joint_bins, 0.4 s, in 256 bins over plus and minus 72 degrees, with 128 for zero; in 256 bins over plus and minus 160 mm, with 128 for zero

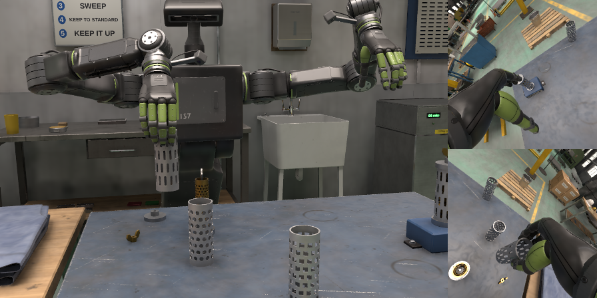R joints 102 42 -83 108 -112 88 -111, 520 -146 251, 1 0 -100, 100 -6 1, 42, tips 16 14 125, 21 70 126, 4 72 126, -12 64 122, -27 65 109. L joints 104 71 -65 101 83 -95 28, 462 380 351, -1 0 -100, -100 -1 1, 96, tips 15 12 123, 21 -106 124, 4 -106 125, -13 -107 122, -28 -104 102. Torso joints 433. Base. Camera 1477 -245 394, -96 22 -18, 23 97 -1

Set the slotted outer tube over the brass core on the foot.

138 112 135 135 140 143 145 73 128 128 128 128 128 128 128 128 128 128 128 128 128 128 128 128 128 128 128 128 128 128 255 128 128 128 128 128 128 128 128 128 128 128 128 128 128 128 128 128 128 128
